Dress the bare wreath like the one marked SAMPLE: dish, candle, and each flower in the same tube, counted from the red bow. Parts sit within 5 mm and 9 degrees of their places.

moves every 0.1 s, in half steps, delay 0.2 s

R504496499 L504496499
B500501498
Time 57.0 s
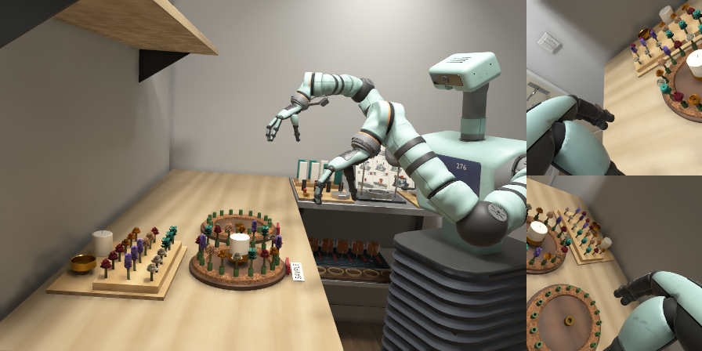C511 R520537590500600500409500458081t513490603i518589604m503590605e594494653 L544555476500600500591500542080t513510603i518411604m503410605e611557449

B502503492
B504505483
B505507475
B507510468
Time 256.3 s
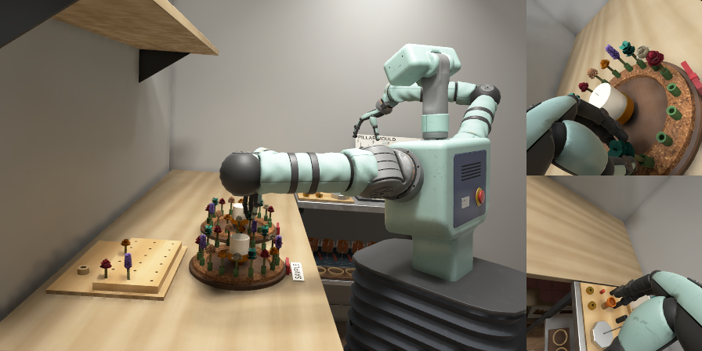C511 R602537656500600500429500570081t513490603i518589604m503590605e687493610 L498593558498600499542500409015t513475604i520447605m506447605e492543464

L502490499t500502500i500497500m500497500
L500478498t500505500i500495500m500494500
L498466493i500495500
L483460475
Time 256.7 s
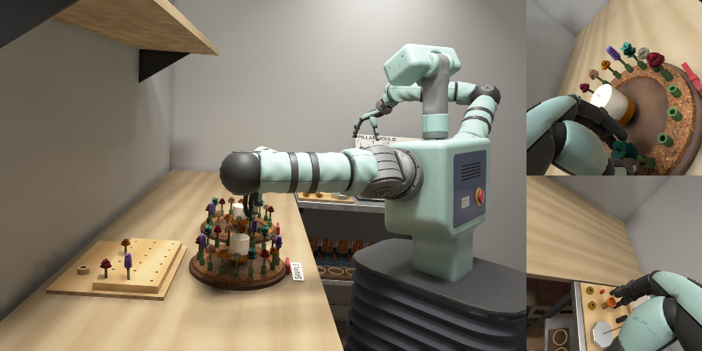C511 R602537656500600500429500570081t513490603i518589604m503590605e687493610 L498592558498600499542500409020t513477604i520445605m506444605e492543464

L464460454500498502500
L448472434499496504500
L437484421499496504500
L432492416499496504500
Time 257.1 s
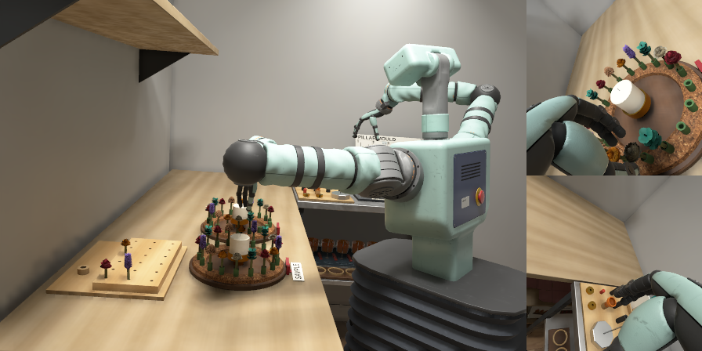C511 R602537656500600500429500570081t513490603i518589604m503590605e687494610 L492584551497600499543500410028t513481604i520440605m506440605e494536458

L432496416501494506500
L432498416499494506500
L432496416499496504500
L431496418499496504500
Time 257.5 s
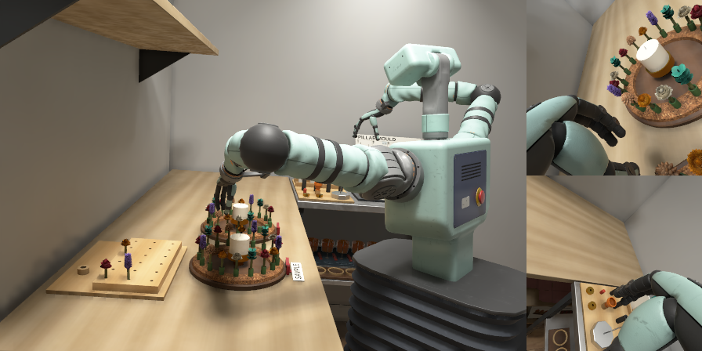C511 R602537656500600500429500570081t513490603i518589604m503590605e687494610 L476583533494600499546502411028t513481604i520440605m506440605e502526443

L432498416499496506500
L432498416499496506500
L432498416499494506500
L434496416499494506500
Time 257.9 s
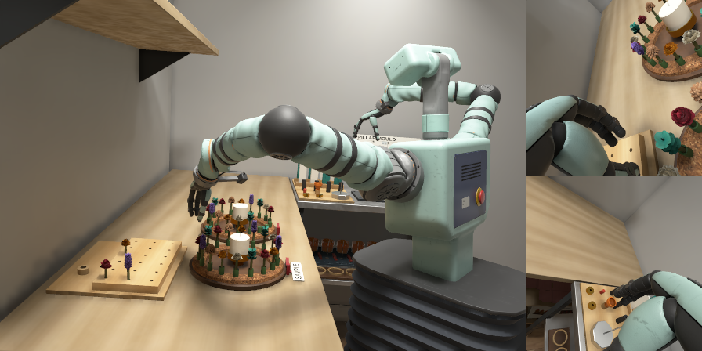C511 R602537656500600500429500570081t513490603i518589604m503590605e687493610 L461583515491600498549503413028t513481604i520440605m506440605e511518435

L434496416499496506500
L432498416499496506500
L432498416499496506500
L434498416499496506500
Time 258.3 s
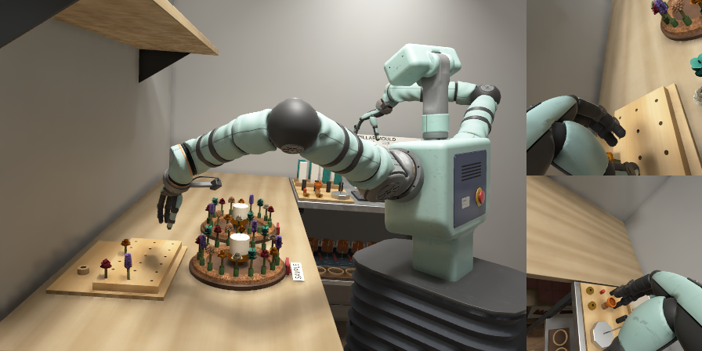C511 R602537656500600500429500570081t513490603i518589604m503590605e687493610 L445583496487599498552505415028t513481604i520440605m506440605e514515433

L433500418499496506500
L437506421499496506500
L443512429499496506500
L461520449
